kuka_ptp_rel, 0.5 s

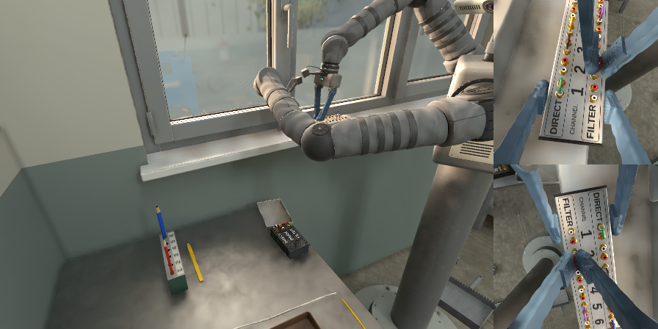R joints 145 -7 -138 92 -35 57 157, 484 81 1099, 9 13 -99, 85 -53 0, 2. L joints 76 35 -60 80 158 -123 150, 525 107 1063, -35 -56 -75, -84 54 0, 74. Camera 137 1042 1428, 52 -71 -47, -82 -57 -5

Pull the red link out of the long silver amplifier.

R: PTP_REL {A1 0.50, A2 0.37, A3 0.36, A4 -0.75, A5 0.07, A6 1.87, A7 -0.98}
R: GRIP(0.0)
L: GRIP(64.6)
